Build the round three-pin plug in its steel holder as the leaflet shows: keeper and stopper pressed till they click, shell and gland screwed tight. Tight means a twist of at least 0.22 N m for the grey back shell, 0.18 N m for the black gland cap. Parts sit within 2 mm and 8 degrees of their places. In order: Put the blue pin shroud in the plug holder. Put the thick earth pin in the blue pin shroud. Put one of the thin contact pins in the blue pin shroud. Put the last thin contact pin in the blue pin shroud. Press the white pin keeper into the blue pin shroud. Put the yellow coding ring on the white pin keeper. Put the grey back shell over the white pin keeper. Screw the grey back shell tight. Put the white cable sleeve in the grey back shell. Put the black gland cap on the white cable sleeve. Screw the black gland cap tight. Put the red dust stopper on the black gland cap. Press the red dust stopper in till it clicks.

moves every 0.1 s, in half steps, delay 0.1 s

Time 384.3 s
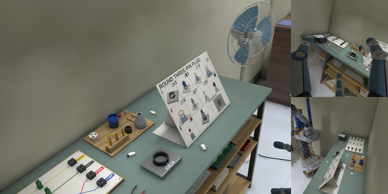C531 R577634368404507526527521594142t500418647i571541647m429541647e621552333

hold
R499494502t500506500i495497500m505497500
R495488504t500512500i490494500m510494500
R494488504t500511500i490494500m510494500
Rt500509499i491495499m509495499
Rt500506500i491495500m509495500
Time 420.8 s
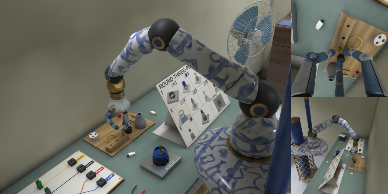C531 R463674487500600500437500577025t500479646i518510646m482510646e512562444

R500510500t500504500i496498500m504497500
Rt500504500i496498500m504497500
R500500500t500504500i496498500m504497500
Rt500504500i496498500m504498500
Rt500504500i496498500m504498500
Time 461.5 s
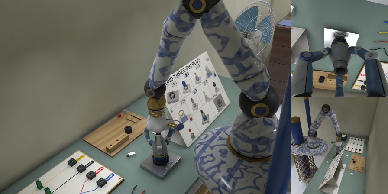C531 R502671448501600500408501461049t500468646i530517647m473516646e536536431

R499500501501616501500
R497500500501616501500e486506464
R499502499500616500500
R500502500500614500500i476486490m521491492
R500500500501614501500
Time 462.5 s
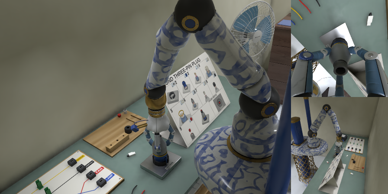C531 R502671448501600500524500597049t500468646i530516647m473516646e529539414

R500502500501616499500
R500500503500614500500
R500500503501602501500
R501502501503586500500
R500502500501550499500
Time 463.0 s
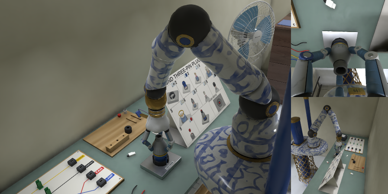C531 R502671448500600500596500529049t500468646i530517647m473516646e524544403

R500500500500516500500
hold
hold
Rt500512496i482489493m516493494
R501498501500498500500t500504499i494496499m506498499
R501498501500492500500t500499500i501500500m499500500
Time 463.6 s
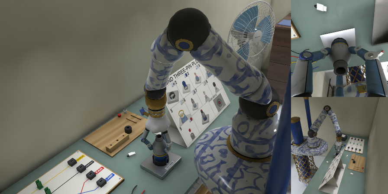C531 R502671448500600500599499514049t500468646i530517647m473516646e524545401

R499498501500482500500t500499500i501501500m499501500
R499500501500456500500t500498500i501501500m499501500
R500500500500430500500t500498500i502500500m499501500
R501500501500408500500t500497500i503501500m498502500
R500498500500392500500e514484531
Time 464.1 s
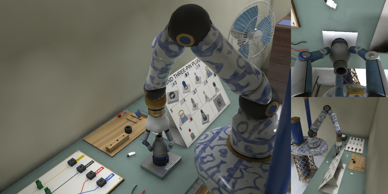C531 R502671448501600500589499545055t500465646i532518647m469517646e525543404

R500498500500386500500
R500500500500384500500
R500500500497384500500t500499500
R500500500499384499500i500500499m499500500
R500498500500384500500t500498500
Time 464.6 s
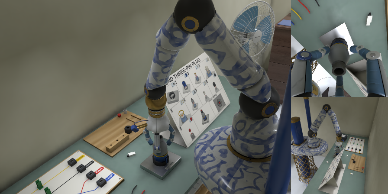C531 R502671448501600500503500600060t500463646i535519647m468519646e529539414

R500498500500384500500
R501500501499384499500i499501500
R500500500499386499500m499501500
R500500500497386500500e510496526
R500500500499384499500
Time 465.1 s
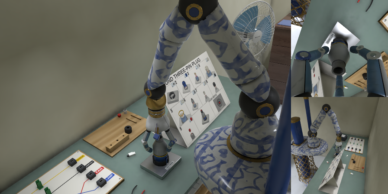C531 R502671448501600501412500547061t500461646i534520646m467519646e533536423

R500500500500384500500
R500498500500384500500
R501498501499384499500
R500500500499386499500
R500500500500386500500
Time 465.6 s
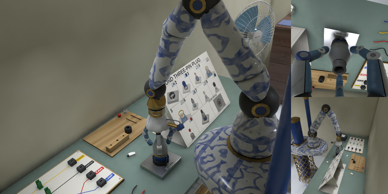C531 R502671448501600501419501441062t500461646i533520646m466520646e536536431

R500500500500384500500
R500500500499384499500
R500500500499386499500
R500500500500390500500
R500500500500400500500
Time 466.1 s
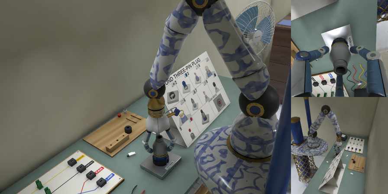C531 R502671448501600500516500401062t500461646i533520646m466520646e539536439

R500500500500440500500
hold
R501500499500498500500
hold
Rt500502500i498498500m502499500
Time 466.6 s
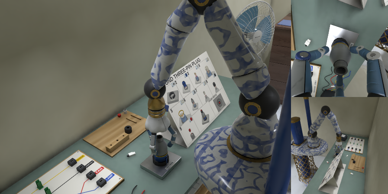C531 R502671448501600501560500420062t500461646i533520646m466520646e540536443

R501500501499506501500t500504500i496497500m504497500
R500500500499512501500
R500500500500518500500t500504500i496498500m504498500
R499500501500526500500t500504500i501500500m504498500e494498487
R499500501500546500500t500504501i501501500m499500500
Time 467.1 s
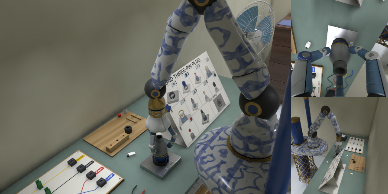C531 R502671448500600500551500414054t500466646i531517647m470518646e540536443

R500500500500570500500t500501501
R500500500500592500500t500504499i489495498m508494498
R500500500500608500500t500511496i481490494m517490494
R500500500500614500500t500517494i475486490m523487491
R500500500500616500500t500517494
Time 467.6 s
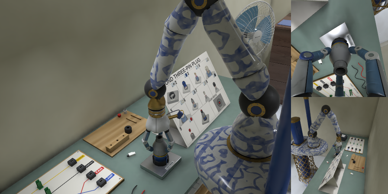C531 R502671448500600500473500404050t500468646i530517646m472516646e538536437

R500500500501616499500m520489491
R500500500501616499500
R499500499500616500500m520490492
R499500499501616501500e488502465
R500500500501616501500
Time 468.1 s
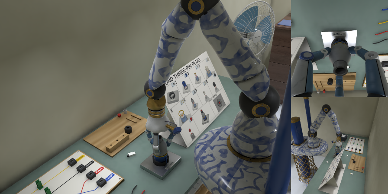C531 R502671448501600500402501482049t500468646i530516646m473515646e535536430

R499500499500616500500
R499500501500616500500
R499500501501614501500
R499500499501614501500e485508462
R500500500501616501500
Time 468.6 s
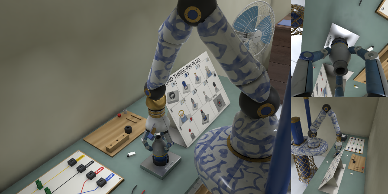C531 R502671448501600500439500580049t500468646i530517646m472515646e531537421

R499500501501616501500
R499500501500616500500
R499500501500616500500
R499500501503616500500
R500502500503616500500e484520455
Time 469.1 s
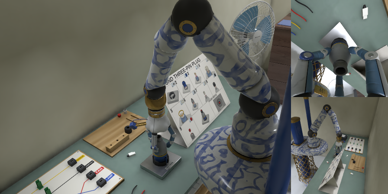C531 R502671448501600500545500589049t500468646i530517646m472515646e527540411

R501502501501614501500
R501500501501604501500
R501500501501586499500
R499500501501550499500
hold
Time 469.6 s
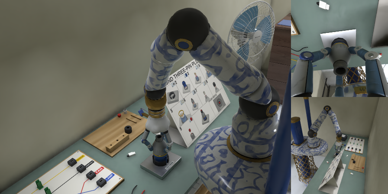C531 R502671448501600500598499518049t500468646i530517646m472515646e523545401

R501500501501502501500t500516494i478486491m521491492
hold
hold
Rt500513496i483489494m516493495
R501498501t500504499i494496499m505497499
R501498501500490500500t500499500i501500500m499500500
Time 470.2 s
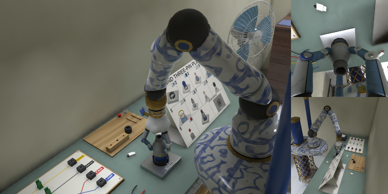C531 R502671448500600500599500514049t500468646i530517647m473516646e523546401

R501498501500478500500t500498500i501500500m499500500
R499498501500456500500t500498500i501501500m499501500
R500500500500432500500t500498500i502501500m499502500e506490516
R500500500500408500500t500496500i503502500m498503500
R500500500500390500500t500497500i502501500
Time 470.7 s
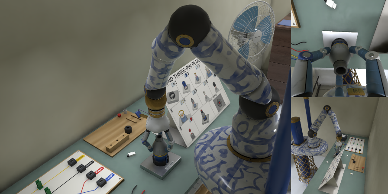C531 R502671448500600500589500545055t500465647i532518647m469517647e524544403

R500500503500384500500
R500498500500384500500t500499500m499501500
R500498500500384500500
R500500500499384499500t500499500
R500500500499384499500
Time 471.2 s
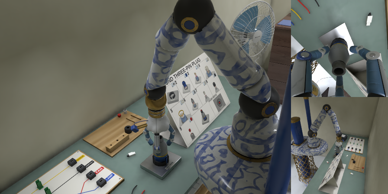C531 R502671448500600501502499600061t500462647i534519647m467519647e529539414

R500500500497386500500
R500498500497386500500
R500498500500384500500e511494525
R500500500500384500500
R500500500499384499500
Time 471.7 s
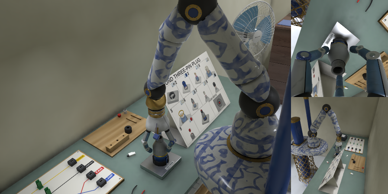C531 R502671448501600501412500547061t500461647i534519647m467519647e532537423

R501500501499384499500
R500500500500386500500
R500500500500386500500
R500498500499384499500
R500498500499384499500
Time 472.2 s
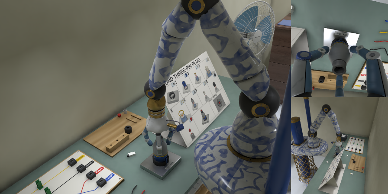C531 R502671448501600501419501442061t500461647i534519647m467519647e535536431

R500500500500386500500
R500500500500386500500e510502523
R500500500499386499500
R500500500499390499500
R501500501500402500500
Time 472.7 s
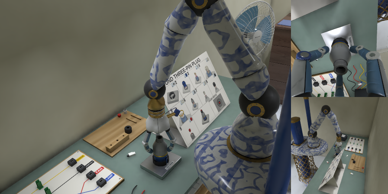C531 R502671448501600501515501401061t500461647i534519647m467519647e538536439

R501500499499440501500
R501500499
R500500500500498500500
hold
hold
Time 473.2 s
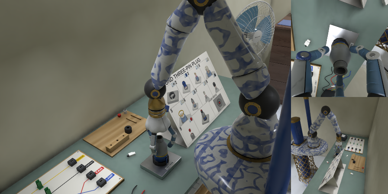C531 R502671448500600500559500419061t500461647i534519647m467519647e540537443

R501500501500506500500t500503500i497498500m502498500
R500500500500512500500t500505500i495497500m504497500
R500500500500518500500t500505500i495497500
R500500500500526500500t500505500i498499499m504498500
R500500500500546500500t500505500i499500499m501500500
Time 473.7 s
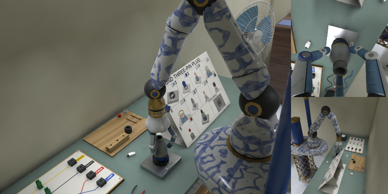C531 R502671448501600500552500415054t500465647i531517647m469517647e540536442

R500500500500570500500t500501500i497500499m501499500
R500500500500592500500t500506498i488494497m509494497e487498471
R500500500500608500500t500513495i479489493m517488493
R499500499500614500500t500518494i475486490m523486490
R497500500500616500500t500517494
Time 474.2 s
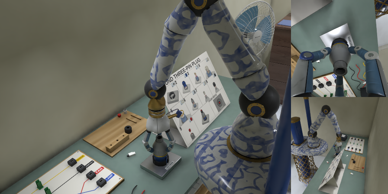C531 R502671448501600500483500402050t500468646i530516647m471517646e537536437

R499500501503616500500i476488490
R500500500503616500500m521487491
R499500499500616500500i476489490
R500500500500616500500
R499500501501616501500
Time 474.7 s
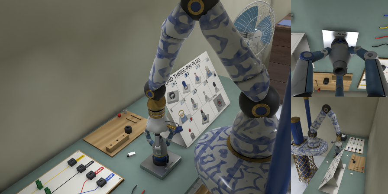C531 R502672448501600500404501472049t500468646i529515646m472517646e534536429

R499500501501616501500e486506464
R500500500501614501500
R499500499501610501500
R499500501500586500500
R499500501500560500500
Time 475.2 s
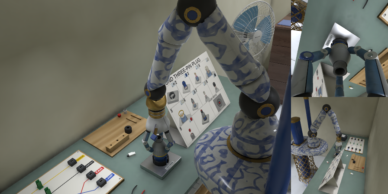C531 R502672448501600500431500572049t500468646i529516646m471517646e531538420

R499500501501548501500
R500500500501546501500
R500500500500544500500
R499500501500544500500
R499500501501544501500
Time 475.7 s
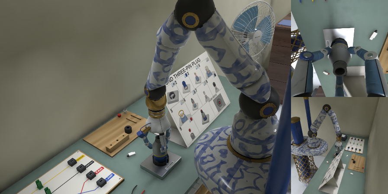C531 R502672448501600500474500597049t500468646i529516646m471516646e529539416

R500500500503546500500
R501500501501546499500
R500500500500544500500
R499500501501544501500e492506483
R501500501501544501500
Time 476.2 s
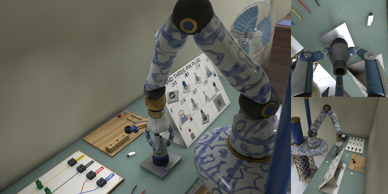C531 R502672448501600500518500598049t500468646i529516646m471516646e528540413

R500500500500546500500
R500500503500546500500
R499500501500544500500
R500500500501544499500
R501500501503546500500
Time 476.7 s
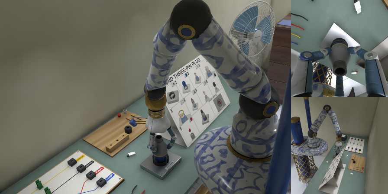C531 R502672448501600500557500582049t500468646i529515646m472517646e526542409

R500500500501546501500
R501500501500546500500e491512478
R500500503500544500500i475492491m519485491
R499500501500534500500
R501500501500524500500i473496491m517481491
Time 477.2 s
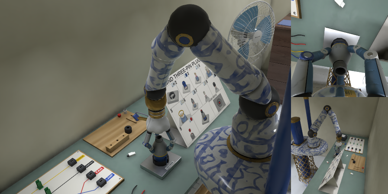C531 R502672448501600500586499551049t500468646i532511646m474520646e524544404

R501500501500494500500
Ri472498491m515479491
hold
hold
Ri473498491m518480491
